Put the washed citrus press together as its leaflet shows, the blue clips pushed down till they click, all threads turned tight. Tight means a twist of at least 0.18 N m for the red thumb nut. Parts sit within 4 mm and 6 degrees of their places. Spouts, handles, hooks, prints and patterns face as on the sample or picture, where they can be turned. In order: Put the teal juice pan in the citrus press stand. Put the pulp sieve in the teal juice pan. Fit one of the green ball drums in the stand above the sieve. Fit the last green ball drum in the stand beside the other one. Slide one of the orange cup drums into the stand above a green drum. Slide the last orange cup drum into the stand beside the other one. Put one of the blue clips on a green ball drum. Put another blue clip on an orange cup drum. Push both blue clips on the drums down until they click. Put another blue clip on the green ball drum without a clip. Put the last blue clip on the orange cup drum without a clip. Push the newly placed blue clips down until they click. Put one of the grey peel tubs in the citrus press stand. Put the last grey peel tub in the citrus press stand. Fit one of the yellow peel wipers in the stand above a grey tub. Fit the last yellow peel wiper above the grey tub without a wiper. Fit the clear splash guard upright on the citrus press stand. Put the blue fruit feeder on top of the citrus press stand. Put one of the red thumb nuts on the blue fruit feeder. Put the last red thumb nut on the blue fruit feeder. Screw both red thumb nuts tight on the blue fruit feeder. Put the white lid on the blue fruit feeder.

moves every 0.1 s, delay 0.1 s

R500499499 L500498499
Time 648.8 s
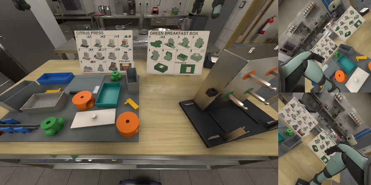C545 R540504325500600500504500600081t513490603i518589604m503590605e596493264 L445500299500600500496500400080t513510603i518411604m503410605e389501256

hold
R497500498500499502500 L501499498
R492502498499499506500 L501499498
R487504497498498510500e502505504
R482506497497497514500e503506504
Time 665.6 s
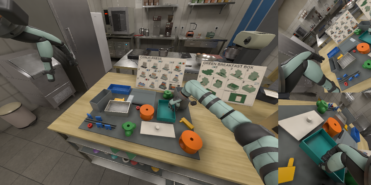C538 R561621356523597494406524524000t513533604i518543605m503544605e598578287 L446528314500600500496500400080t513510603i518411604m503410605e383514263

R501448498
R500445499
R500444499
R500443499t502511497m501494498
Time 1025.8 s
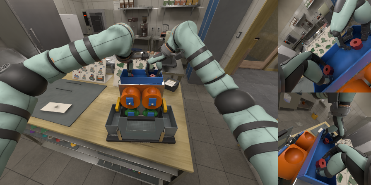C538 R518555355500600500403500522018t513518604i513561605m506536562e574551302 L490555356501600499510499400018t512483605i513439606m506463560e425528303

R499498498501474500500 L500497499501473500500m500500501
R499499498500491499500 L500497498501491500500
R499498498500499499500 L500498498500499500500
R499498498
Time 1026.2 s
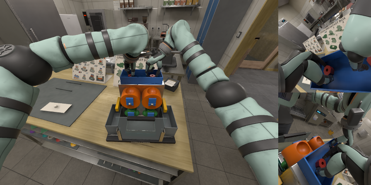C538 R518555355500600500402500481018t513518604i513561605m506536562e565544303 L490555356501600500550500413018t512483605i513439606m505464562e434519302

L500499498500500500500
hold
hold
hold
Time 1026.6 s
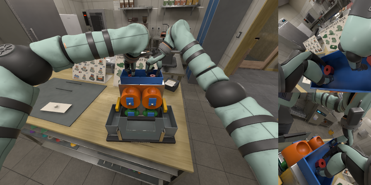C538 R518555355500600500402500481018t513518604i513561605m506536562e565544303 L490555356500600500550500413018t512483605i513439606m505464562e435519302

hold
Rt500505500i500495500 Lt500494500i500507500
hold
Rt500505500i500494500 Lt500494500i500508500
Rt500499500i500494500 Lt500497500i500502499
Rt500502499i500498499 Lt501496499i501508498
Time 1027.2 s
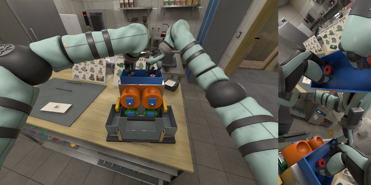C538 R518555355500600500402500481014t513520605i513556606m506536562e565544303 L490555356500600500550500413012t512478605i512443606m505464562e435519302

Rt500506498i500495498m500500499 Lt501492498i501512497m500500498
Rt501512497i501491497m500500498 Lt501489497i502514496m500500497
Rt501513497i502490497m500500497
R500498498500512500500m500500497e505510500 L500498498500512500500m500500497
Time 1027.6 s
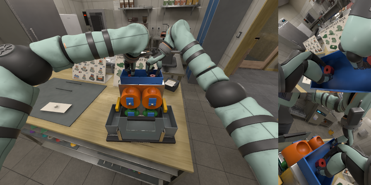C538 R518555355500600500402500481012t513521604i513555605m506536561e565544303 L490555356500600500550500413011t512478605i512444606m505463560e435519301

R500498498500533500500m500500497 L500499498500533500500
R500498498500547500500m500500497 L500499498500547500500m500500497
R500498497501550500500 L500498498500552500500e471543504
R500498497501551500500m500500497e522505495 L500498498500553499500
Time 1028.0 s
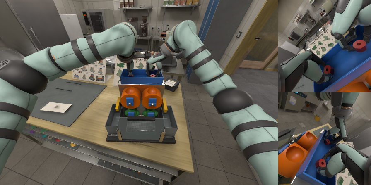C538 R518555355501600500406501533012t511521604i514554605m506536557e574551301 L490555356500600499499499400011t513477604i512444606m505463557e425528303

R500498498500551501500 L500499498500553499500m500500498
R500498497500551501500 L500499497500553500500
R500498497500551500500t505511498m500501498e498479500 L500498497500553500500
R500498497500552500500 L500498497500553500500m500499498
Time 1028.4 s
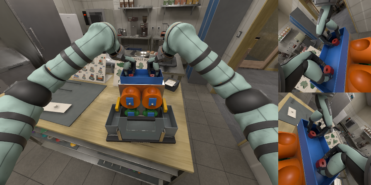C538 R518555354500600500456500590011t510522604i514555605m506536554e582548299 L490555356500600499428499431011t513477604i512443606m505463555e419543303

R500498497500552500500 L500499497500553500500
R499498497500551500500 L500499497500553500500
R499498497500551500500 L499498497500553500500
R499498497500540499500 L499498497501541500500
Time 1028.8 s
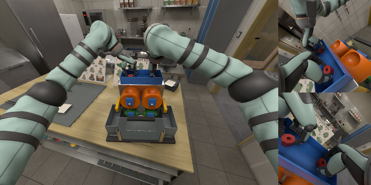C538 R518555355499600500541500591011t512523604i513556605m506537553e573530299 L490555356500600499401500514011t512477604i512443606m505462553e433543307

R499497498500520499500 L499498496501520500500
L499498496
hold
hold
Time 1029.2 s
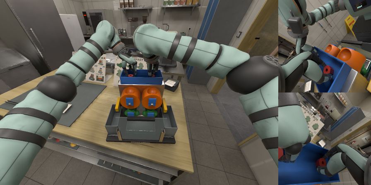C538 R518555355500600500557500582012t512523604i513556605m506537553e569525299 L490555356501600500405501531011t512477604i512444606m505462553e438541307

R499498497500497500500t501504499i500494499 L499498497500496501500t501495499i501507499
R499498497500493500500t500499500i500499500 L499498497500492501500t499500500i500501500
R499498498500485500500i500501500e508517504 L499498497500485501500t500501500i500499500
R499498498500476500500t500498500i501501500 L499498497500476501500t501501500i500498500
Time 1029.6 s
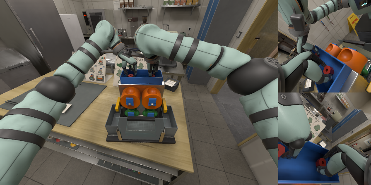C538 R518555355500600500550500587013t512522604i513558606m506537553e570526299 L490555356500600499403500523013t511478605i512443606m505462553e437541307

R499499498499466500500t500498500i501501500 L499499498500466500500t501502500i500498500
R500499498499458500500t500497500i501501499e519538502 L499499499500457500500t501503500i500498500e471512495
R500499498500455500500 L499499499500454500500t501504500i501497499m500501503
R501499499501454500500 L500498498500454499500t501502500m500501506
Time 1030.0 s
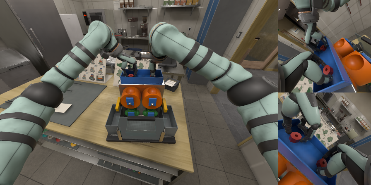C538 R518555354500600499497501600017t512520604i514560605m506537553e578539300 L490555356499600499405499468017t512481605i512439606m505462553e425546306

R501499499501454500500t500499500i499500500m500499503 L501499498500453499500i501499499m500501506
R501499499500454499500t500499500i499500500m500500505e497523501 L501498498500453500500m500500505
R501499499500454499500m500500505 L500498499500453500500m500500504
R501499499500454500500m500500505 L500499499500453500500i499501500e512476500
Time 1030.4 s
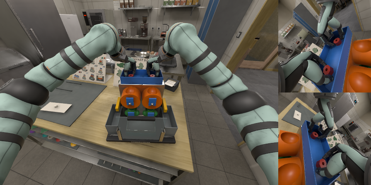C538 R518555355501600500433501575018t512518604i513560605m506537557e581551300 L490555356500600500449500414019t512482604i513438605m505464560e418541303

R500499499500454500500i500501500m500500504 L500498499500453500500
R500499499500454500500m500500503 L501498498500453500500
R500499498501454500500 L501498498500453500500
R500498498501457500500 L500497499500456500500
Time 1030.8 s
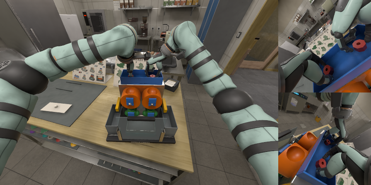C538 R518555355500600499401500514018t512518604i513561605m506537561e574551302 L490555356500600499519499402018t512482605i512439605m505464562e425528303

R499498498501474500500 L499497499501473500500
R499498498501491499500 L499498498501491500500
Rm500500501
L500498498
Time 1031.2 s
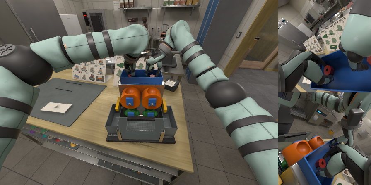C538 R518555355500600501402500481018t512518604i513561605m506537562e565544303 L490555356500600500550500413018t512482605i512439605m505464562e435519302

hold
hold
L501499499
L501499499
hold
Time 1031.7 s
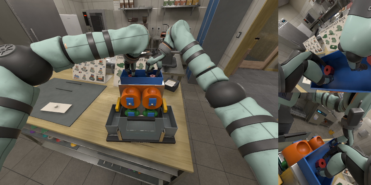C538 R518555355500600501402500481018t512518604i513561605m506537562e565544303 L490555356500600500549500413018t512482605i512439605m505464562e435519302

hold
Rt501504500i500497500 Lt500495500i500504500
hold
Ri500497500 Lt500495500i500504500
Rt500498500i500497500 Lt500495500i500504500
Ri500497500 Lt500499500i500501500
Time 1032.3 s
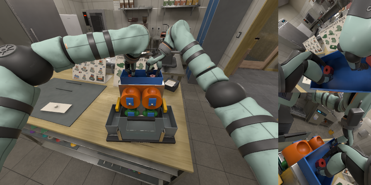C538 R518555355500600501402501481015t513520604i513558605m506537562e565544303 L490555356500600500549500413012t512478605i512442605m505464562e435520302

Ri500497500 Lt501495499i501504499
Ri499497500 Lt501491497i501508498m500500498
Ri500496500 Lt501489497i501510498m500500497
Rt500502500i500499500
Rt501507499i501496499m500500498 Lt501489497i502510497m500500497
Rt501511498i501492497m500500497
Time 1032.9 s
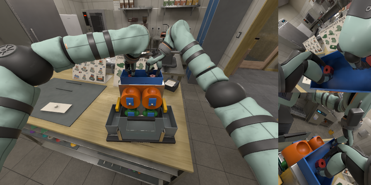C538 R518555355500600501402501481014t513519604i513555605m506537562e565544303 L490555356500600500549500413011t513477604i513443605m505464559e435520302

Ri502491497 Lm500500497
R500499498500512500500t501510498i502490497m500500497 L500498499500511500500
R500499498500534500500i501490498e523523498 L500499499500533499500
R501498498500549500500m500500497 L500499498500547499500i501509498m500500498
R500499498500553501500 L500498498500552500500
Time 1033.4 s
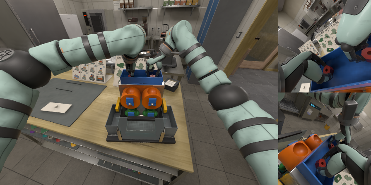C538 R518555355501600500400501505012t511521604i514554605m506537558e570549302 L490555356501600499528499404011t512477604i513443605m505464556e429524303

R500499498500553501500 L500498499500553500500
R501499498500552501500t503510498m500500497e514495496 L500499499500552499500i501511498m500499498e486537503
R501499498500553500500 L500499499500552499500
R500499497500553500500 L500499499501552500500
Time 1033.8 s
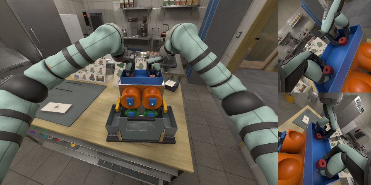C538 R518555355500600500434500575012t511521604i513555605m506537556e582551300 L490555356500600499452499412011t513477604i513443605m505463554e419540303

R500499497500553500500t504509498m500501498 L500499498501552500500
R500499498500554500500e480467502 L501499498500552500500
R500499497500554500500 L501499498500553500500
R500499497500553499500 L500499498501553500500
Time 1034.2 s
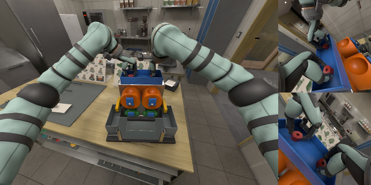C538 R518555355500600499509501600012t511522604i512556606m506538553e578537300 L490555356500600499404500473011t514477604i512443605m505463553e424546305

R500498497500541499500 L500498498501540500500
R500498497501520499500 L500499497501519501500
Rt502506499 L501499497501505501500
R499498497500501500500
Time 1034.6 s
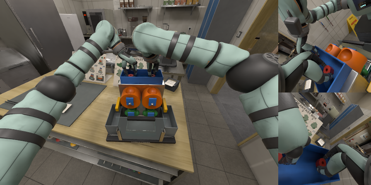C538 R518555355500600500562500579012t513523604i512556606m506538553e567523298 L490555356501600499404501529011t514477604i512444605m505463553e438541307

hold
Lt499489497
R499499497499498500500t501503499i501494498 L500498497500498501500t499495499i501505499
R499499497499495500500t500500499i500499500 L500498497500495501500t500499500i500499500
